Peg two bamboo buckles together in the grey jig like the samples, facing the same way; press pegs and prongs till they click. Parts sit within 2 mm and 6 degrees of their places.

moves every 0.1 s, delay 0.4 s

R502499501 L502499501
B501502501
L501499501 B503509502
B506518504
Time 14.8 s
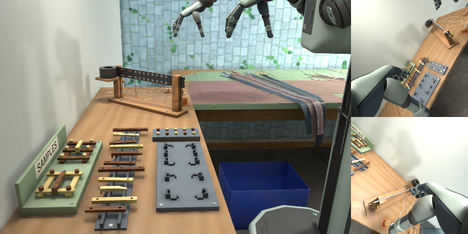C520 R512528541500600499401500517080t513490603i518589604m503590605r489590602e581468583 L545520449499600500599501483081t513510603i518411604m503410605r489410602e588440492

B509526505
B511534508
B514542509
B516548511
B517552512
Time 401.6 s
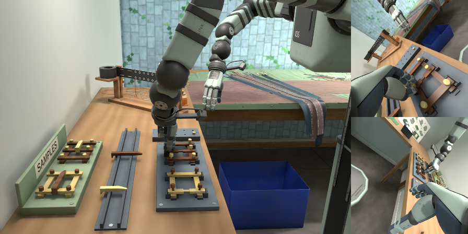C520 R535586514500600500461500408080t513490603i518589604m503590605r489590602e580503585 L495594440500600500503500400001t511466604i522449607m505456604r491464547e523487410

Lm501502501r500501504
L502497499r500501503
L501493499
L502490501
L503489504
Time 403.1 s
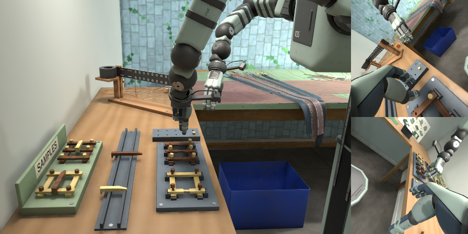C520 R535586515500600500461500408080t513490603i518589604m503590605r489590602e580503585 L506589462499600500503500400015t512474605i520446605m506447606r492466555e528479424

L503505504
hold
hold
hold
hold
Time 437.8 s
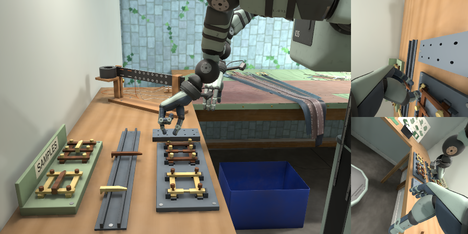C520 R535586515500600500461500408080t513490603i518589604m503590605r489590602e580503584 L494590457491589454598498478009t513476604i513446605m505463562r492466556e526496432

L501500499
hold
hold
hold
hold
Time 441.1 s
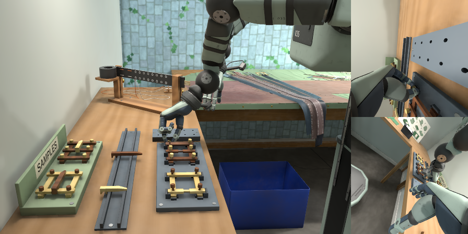C520 R535586515500600500461500408080t513490603i518589604m503590605r489590602e580503584 L494596457490587452598499479000t513470604i513451605m505463562r492466555e528503437

L501498499
L501496500
L501493500
L501491501
L501490501
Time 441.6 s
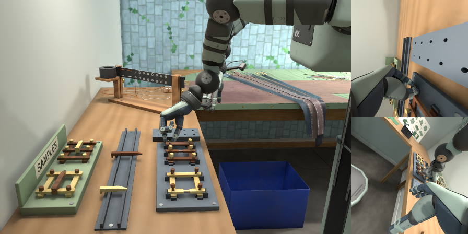C520 R535586514500600500461500408080t513490603i518589604m503590605r489590602e580503584 L494596457490587452598499479000t513469605i513451606m505463558r492465551e528502437

L501490501
L501491501
hold
hold
hold
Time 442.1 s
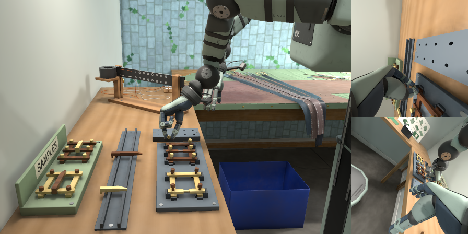C520 R535586514500600500461500408080t513490603i518589604m503590605r489590602e580503584 L494593458490587452598499479000t513469605i513451606m505463558r492465551e528500437

L501498499500501500500
L501494500501502500500
L501492502503504499500
L501493505505507497500
L501495508508511495500
L501497510509513494500
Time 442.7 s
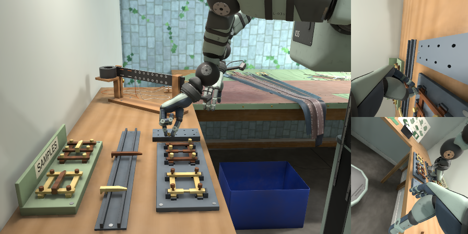C520 R535586514500600500461500408080t513490603i518589604m503590605r489590602e580503584 L494591458490587452598499478000t513469605i513451606m505463558r492465551e528498437

L501498510509513494500
L502498511510513494500
L501498511510514494500
L501499511510514494500
L501499510510514494500
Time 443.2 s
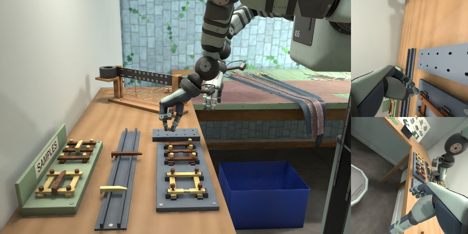C520 R535586514500600500461500408080t513490603i518589604m503590605r489590602e580503584 L494588462490592462593496464000t513469605i513451606m505463558r492465551e526492429

L501499510510513493500
L501499510510513493500
L501499510510514494500
L500500510509514494500
L500503510509513494500
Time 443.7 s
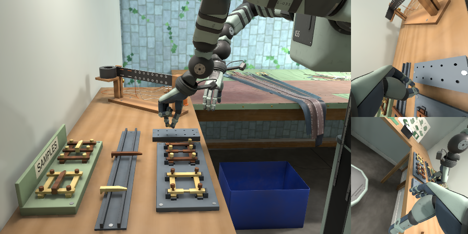C520 R535586514500600500461500408080t513490603i518589604m503590605r489590602e580503584 L495588469494598481580494441000t513469605i513451606m505463558r492465551e523490415

L501507509508511495500
L501510507507509496500
L501510504505506497500
L501508502503503498500
L501505500
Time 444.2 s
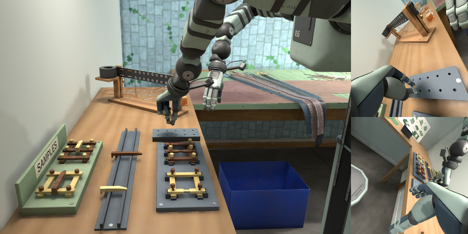C520 R535586514500600500461500408080t513490603i518589604m503590605r489590602e580503585 L495589476503600498562497422000t513469605i513451606m505463558r492465551e522493406

L501502499
hold
hold
Lt502494498m500500499
hold
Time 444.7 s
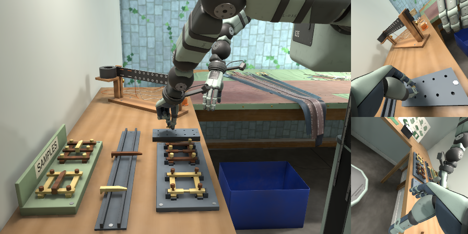C520 R535586514500600500461500408080t513490603i518589604m503590605r489590602e580503585 L495593478508600505554500416000t513469605i513451606m505463558r492465551e521499404

hold
hold
L502501500t498495498
L502506500
L502508500
